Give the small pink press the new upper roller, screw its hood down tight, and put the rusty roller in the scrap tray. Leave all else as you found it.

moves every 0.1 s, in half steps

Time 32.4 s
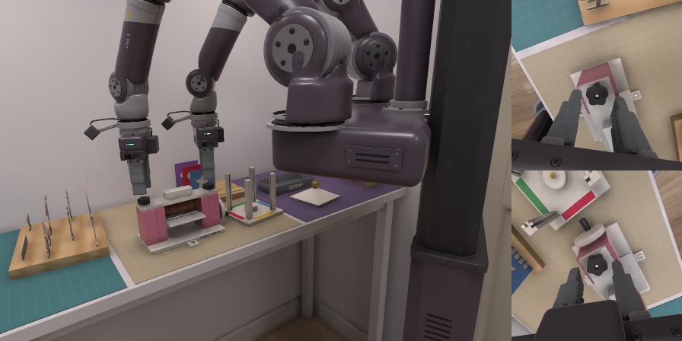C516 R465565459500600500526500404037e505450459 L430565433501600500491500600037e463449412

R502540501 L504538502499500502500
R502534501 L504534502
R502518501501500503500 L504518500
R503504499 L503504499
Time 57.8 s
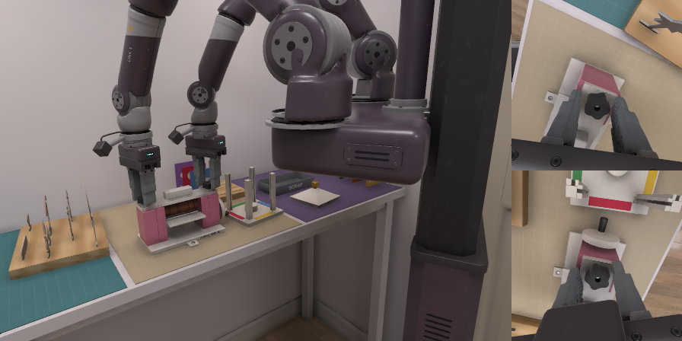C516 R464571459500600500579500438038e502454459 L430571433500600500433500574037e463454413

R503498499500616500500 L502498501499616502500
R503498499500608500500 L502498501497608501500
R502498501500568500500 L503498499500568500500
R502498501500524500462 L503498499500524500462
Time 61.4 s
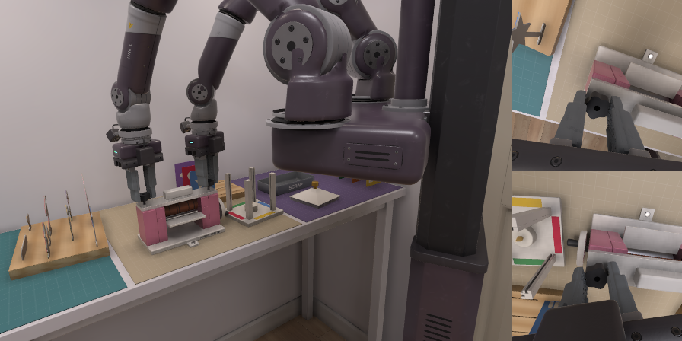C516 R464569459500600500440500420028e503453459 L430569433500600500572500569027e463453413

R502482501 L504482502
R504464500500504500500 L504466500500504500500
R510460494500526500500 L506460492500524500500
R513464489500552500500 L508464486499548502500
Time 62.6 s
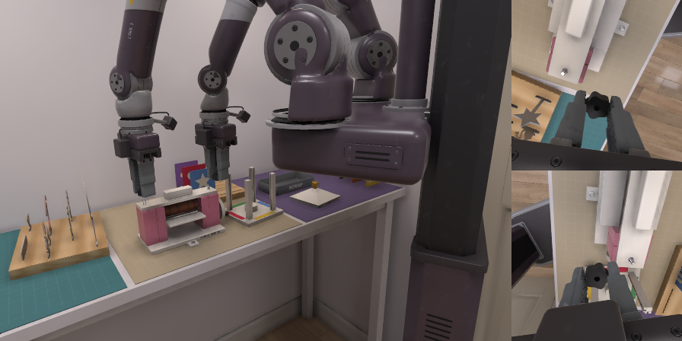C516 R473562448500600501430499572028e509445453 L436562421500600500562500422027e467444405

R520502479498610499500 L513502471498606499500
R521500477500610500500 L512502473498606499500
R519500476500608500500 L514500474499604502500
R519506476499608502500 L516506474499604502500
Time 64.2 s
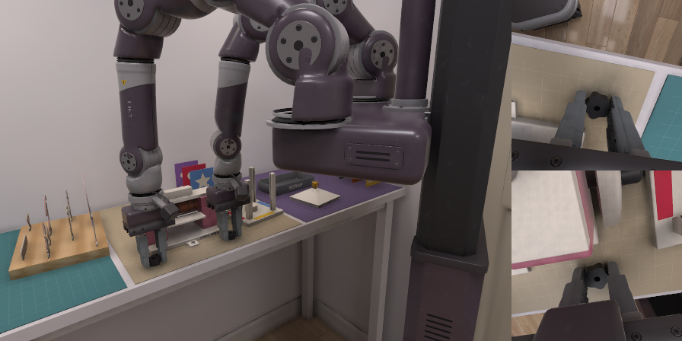C516 R479598440500600501582500557028e499473444 L440598411500600500419500442027e453472406

hold
L499502502500500500500
L502498501
hold
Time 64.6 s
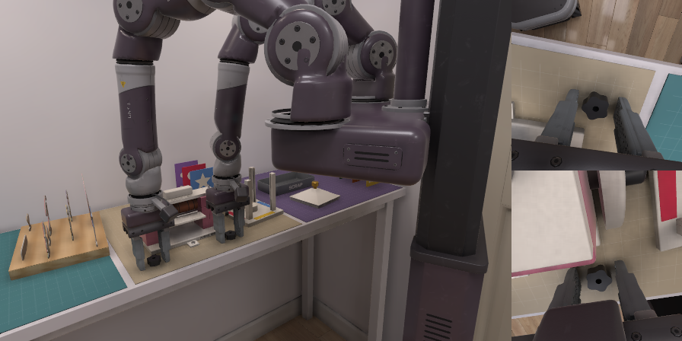C516 R478599440500600500582500557044e498474444 L439599411500600500418500442044e453472406

hold
hold
hold
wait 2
R503474499 L502472501
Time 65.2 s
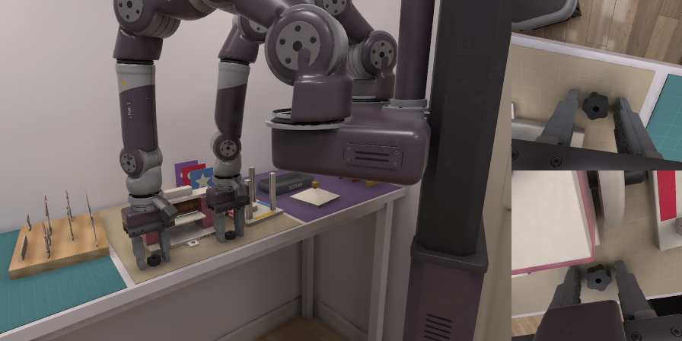C516 R479598440500600500582500557044e498474444 L440598411500600500418500442044e453472406

R504450500500498500500 L502444501500502500500
R504436500500492500500 L504424500500512500500
R504428502500484500500 L504412500500524500500
R502412501500470500500 L504398502500538500500
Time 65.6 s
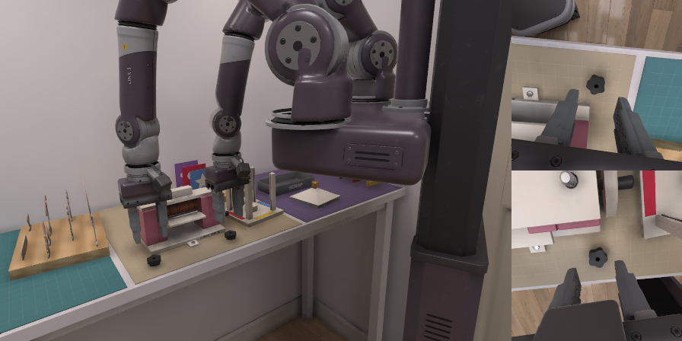C516 R479583440499600500576501565044e502462445 L439580411499600500412500453044e458458404

R504398502501456498500 L503388506498550499500
R510396510501444498500 L509398525498566499500
R520406522501434498500 L515422549498580499500
R532438542501426498500 L518456573498588499500
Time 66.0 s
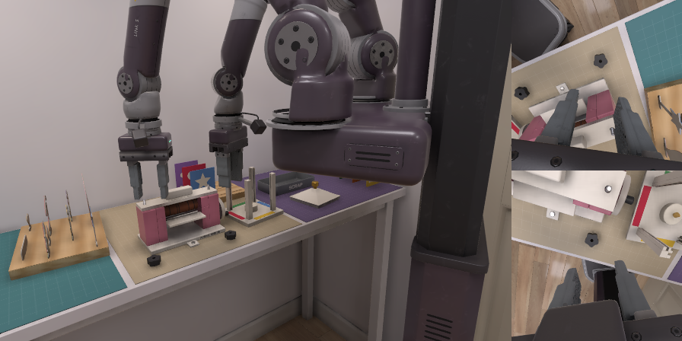C516 R481562443499600500540500592044e513444449 L441561419499600500400499505044e468442403

R540470560501420498500 L523482589498590499500
R546488570501418498500 L524496595500590500500
R550496572501418498500 L524500592500588500500
R551498570503420499500 L519506578500576500500
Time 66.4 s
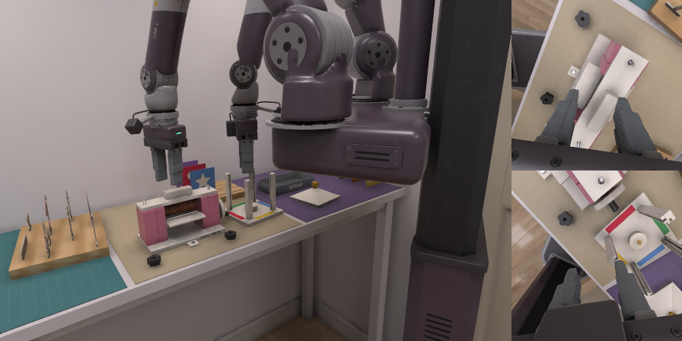C516 R491560458500600499479500598044e519438457 L446560438499600499425500566044e473443414

R549498565503424499500 L517512561501560498500
R537498549503440499500 L510526537503536499500
R525498534501460498500 L503538515502516501500
R514500516501480498500 L503542504
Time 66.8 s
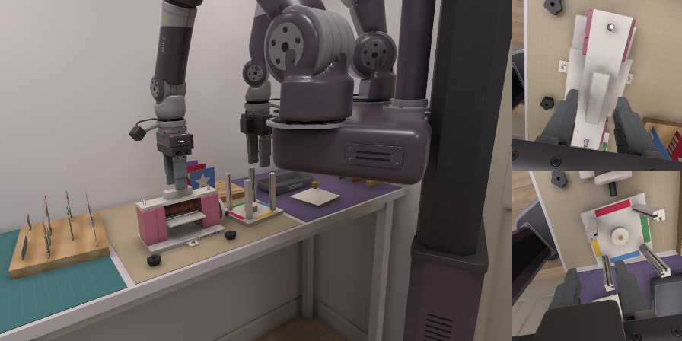C516 R498559468500600499443500582044e522436464 L447567445500600499442501582044e473448421

L503538499
L502522496
L501504498502500501460
L503498499502500501460
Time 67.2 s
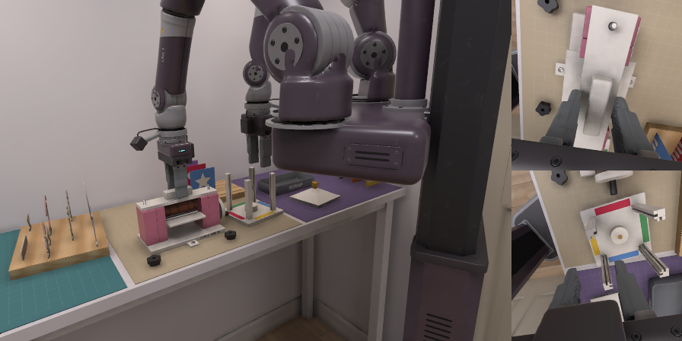C516 R498559468500600500443500582044e522436465 L447571445500600500442500582023e471452423

L503498499500500500462
hold
hold
hold
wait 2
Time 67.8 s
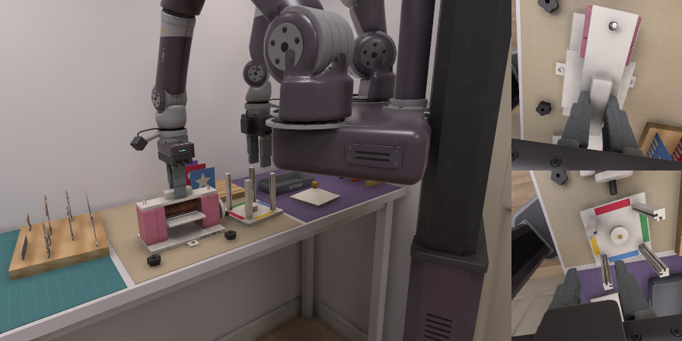C516 R498560468500600500443500582044e522436465 L447571445500600500442500582019e471452423

L500486500
L502472501
L503462499
R499498497 L502456496
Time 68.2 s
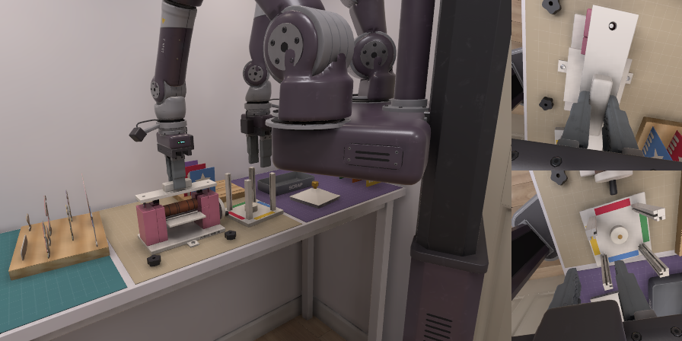C516 R498560468500600500443500582044e522436465 L447565445500600500442500582019e473449421

R481498490 L493440487
R456498481 L480430474
R430498470 L454448446
R411498459 L430474422
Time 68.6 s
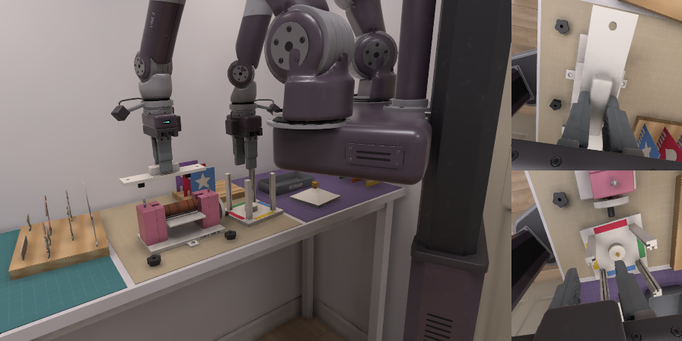C516 R487559463501600500443500582044e518438462 L440554437500600500442500582019e474440413

R400498454499498502500 L420488412
R397498454 L420490408
R397498454 L422490408
R399498455 L424490409
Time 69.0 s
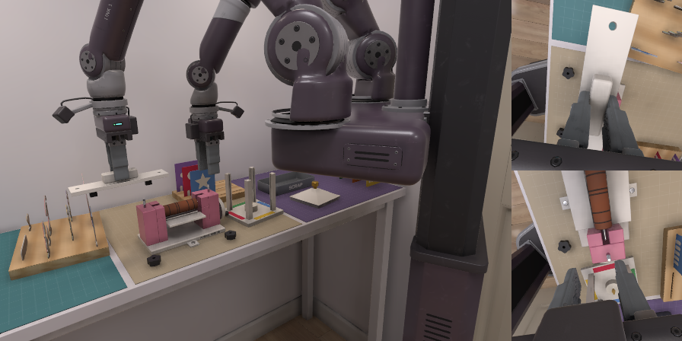C516 R463560454501600500442500582044e508446456 L422552417501600501442500582019e465441402

R403502457 L426490413
R412512460 L433490421
R445530475 L451492442
R481540492 L471496464
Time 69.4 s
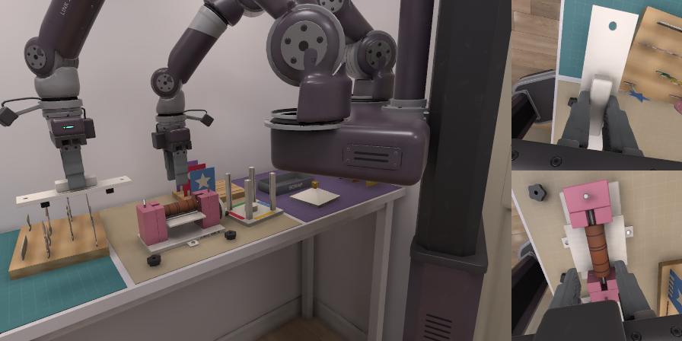C516 R447565447501600500442500582044e498458452 L409551403501600500442500582019e459444393

R499526502 L488496484
R504508502
hold
hold
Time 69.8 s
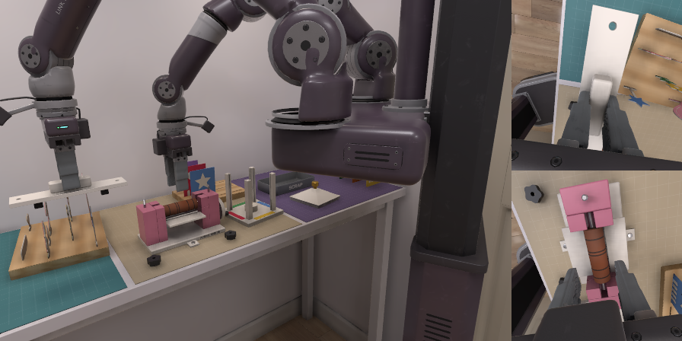C516 R447567447500600500442500582044e497460452 L408550402500600500442500582019e458445391

R502524501
R501550503500502500500
R500552504
R501544503
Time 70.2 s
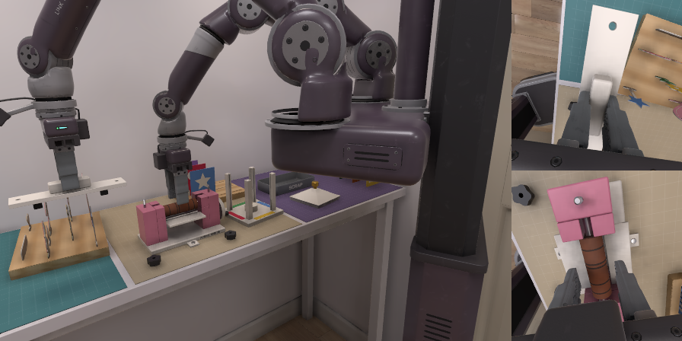C516 R447577447500600500443500582044e494467452 L408551401500600500442500582019e458445391

R502540501
R503534499
R504520500
hold
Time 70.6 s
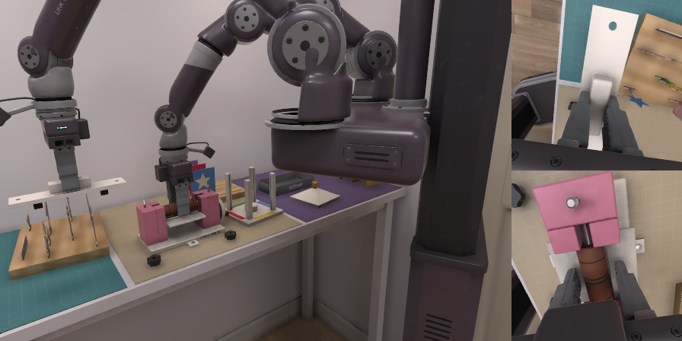C516 R447583447500600500443500582044e493472451 L408551401500600500442500582019e458445391

hold
hold
R502498501500500500460
R502498501500500500460
R503498499500500500468
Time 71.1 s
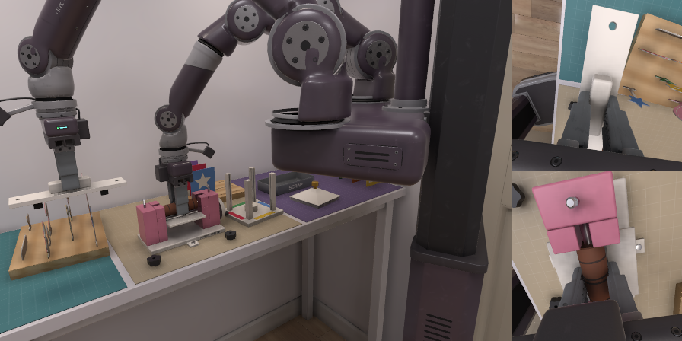C516 R447583447500600500443500582028e492472452 L408551401500600500442500582019e458445391

hold
hold
hold
R502480501 L503496499
R502460501
